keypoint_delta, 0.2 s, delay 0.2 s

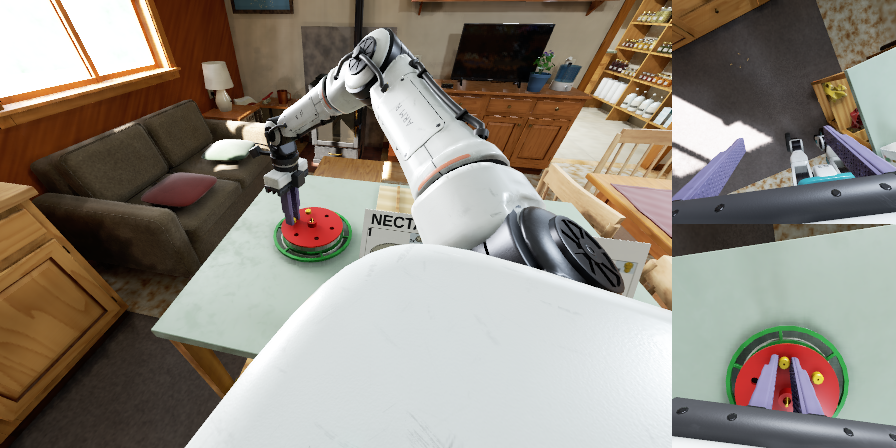R -128 471 591, -1 100 -1, 46 1 89, 20. L -431 118 -56, 0 100 0, 47 0 88, 128. Base. Head -62 40. Camera 527, 0 64 77, 100 0 0

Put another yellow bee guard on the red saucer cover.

R500492500496500494503500506 B500500500 E500500
